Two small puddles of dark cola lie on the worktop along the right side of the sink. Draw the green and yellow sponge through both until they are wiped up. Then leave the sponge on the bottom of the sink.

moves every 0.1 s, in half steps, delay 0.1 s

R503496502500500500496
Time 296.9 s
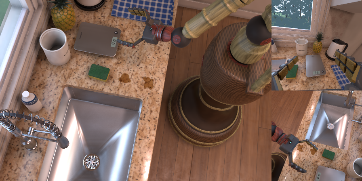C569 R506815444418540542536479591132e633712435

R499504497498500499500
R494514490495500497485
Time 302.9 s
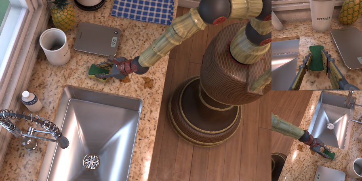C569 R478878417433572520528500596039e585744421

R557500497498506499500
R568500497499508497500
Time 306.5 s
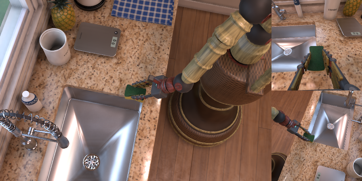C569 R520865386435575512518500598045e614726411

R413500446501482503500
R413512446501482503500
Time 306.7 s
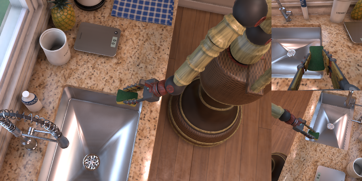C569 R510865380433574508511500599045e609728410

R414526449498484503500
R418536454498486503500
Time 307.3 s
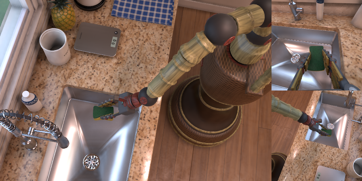C569 R483880365432573498497500600045e590746402

R449584480498494503500
R452586484498496503500
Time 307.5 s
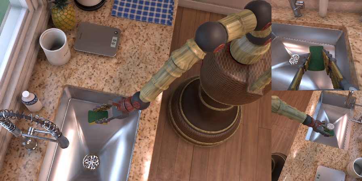C569 R477890363432573496494499600045e583755400

R453588485499496502500
R453588485499494502500
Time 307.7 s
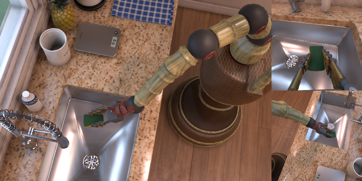C569 R471900361432573495493500600045e578765398

R454588483498494503500
R458584485498496503500
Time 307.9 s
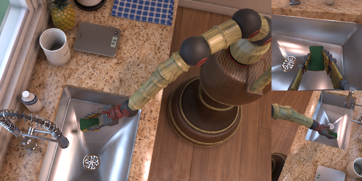C569 R466910359432573494491499600045e573775396

R465576489499496502500
R476562493
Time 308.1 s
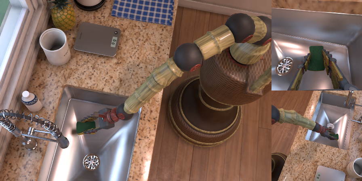C569 R461919357431572493489500599045e570786395

R486548497
R494534499
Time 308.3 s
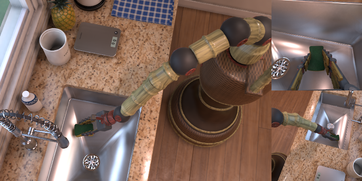C569 R458926357431572492489500599045e567794395

R500522500
R502506501
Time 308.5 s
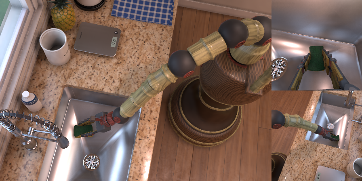C569 R457930356431572492489500599045e566799394

R503500502
hold
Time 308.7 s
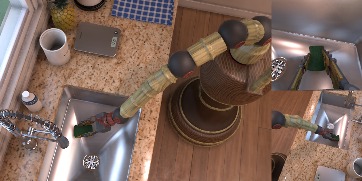C569 R457930356431572492489500599045e566800394

hold
R503498502500500500533
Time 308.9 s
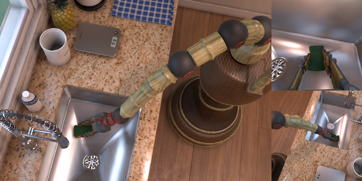C569 R457930356431572492489500599045e566800394

hold
hold
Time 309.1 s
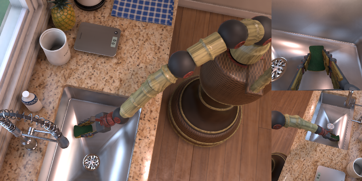C569 R457930356431572492489500599045e566800394

hold
hold
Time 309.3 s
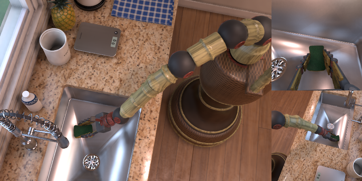C569 R457930356431572492489500599053e566800394

hold
hold
